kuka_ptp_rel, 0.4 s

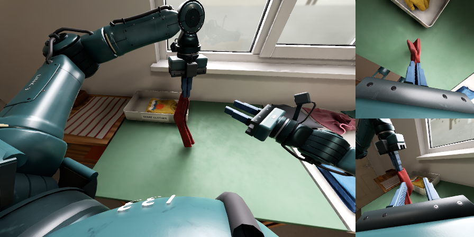R joints 68 55 -78 123 -149 6 -134, 464 -19 264, 46 88 -5, 89 -46 0, 44. L joints 106 34 -85 91 105 -103 95, 470 146 276, -1 -1 -100, 59 -81 0, 3. Torso joints 340. Base. Head 22 42. Camera 107 31 495, 69 28 -67, 38 -93 0

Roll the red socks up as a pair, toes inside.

R: PTP_REL {A1 -0.97, A2 -0.04, A3 -1.05, A4 -0.14, A5 -4.33, A6 -5.10, A7 -4.74}
L: GRIP(0.0)
